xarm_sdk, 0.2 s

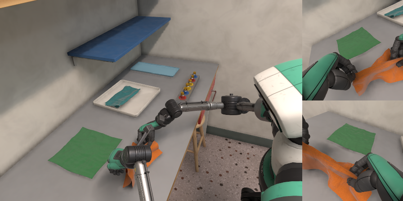R 595 -61 57, -3 41 -91, 100 3 -2, 1, tips 15 39 124, 21 55 126, 4 55 125, -13 49 122, -27 51 109. L 598 91 114, -1 -29 -96, -100 7 -1, 0, tips 15 -52 119, 22 -59 125, 4 -56 125, -12 -52 122, -28 -54 109. Base. Camera 277 526 760, 35 -75 -56, -92 -40 -5
right.set_servo_cartesian([595.5, -61.1, 57.0, -178.7, -24.0, 91.0])
right.set_gripper_position(8)
right.move_thumb(15.1, 38.9, 124.2)
right.move_index(21.4, 54.5, 125.7)
right.move_middle(3.6, 55.1, 125.2)
right.move_ring(-12.6, 49.1, 122.0)
right.move_little(-27.5, 51.1, 109.3)
left.set_servo_cartesian([597.6, 90.9, 114.3, -179.5, -16.6, -94.2])
left.set_gripper_position(0)
left.move_thumb(14.5, -52.2, 118.9)
left.move_index(22.0, -58.7, 125.5)
left.move_middle(4.0, -56.2, 124.8)
left.move_ring(-12.3, -52.0, 122.0)
left.move_little(-28.1, -54.0, 109.4)
base.move(0.0, 0.0, 0.0)

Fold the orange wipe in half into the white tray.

right.set_servo_cartesian([595.8, -64.4, 54.5, -178.9, -23.6, 91.1])
right.set_gripper_position(4)
right.move_thumb(14.8, 39.3, 123.9)
right.move_index(21.3, 54.5, 125.4)
right.move_middle(3.6, 55.6, 125.1)
right.move_ring(-12.6, 48.7, 122.0)
right.move_little(-27.3, 51.6, 109.3)
left.set_servo_cartesian([597.7, 91.1, 114.4, -179.4, -16.6, -94.2])
left.move_thumb(22.4, -85.6, 92.5)
left.move_index(19.4, -30.0, 110.1)
left.move_middle(4.7, -41.8, 117.8)
left.move_little(-27.9, -54.8, 109.4)
base.move(-0.1, 0.0, 0.0)
